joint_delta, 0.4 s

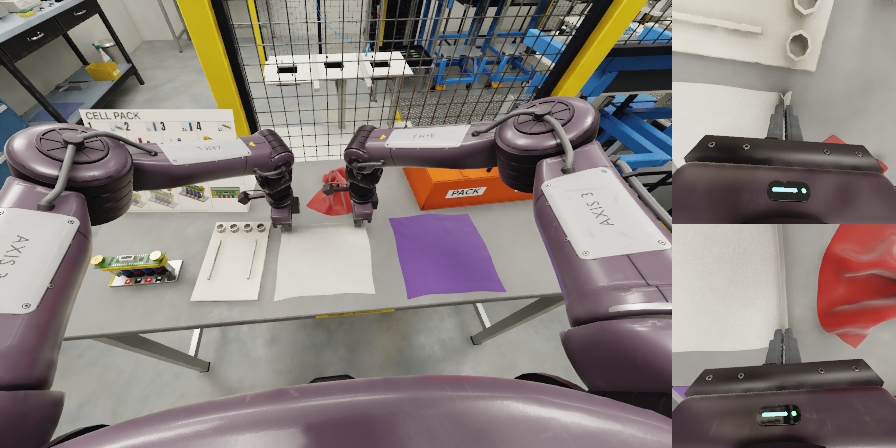R joints 95 15 -122 69 -60 13 58, 581 -118 27, 5 0 -100, 100 -2 4, 3. L joints 94 10 -122 65 -61 14 56, 587 91 27, 4 0 -100, 100 -3 4, 3. Torso joints 772. Base. Head -6 53. Camera 133 -8 624, 60 -6 -80, -10 -100 0

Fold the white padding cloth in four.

R537562522635499422553503 L538565525640501420556503 B500500500
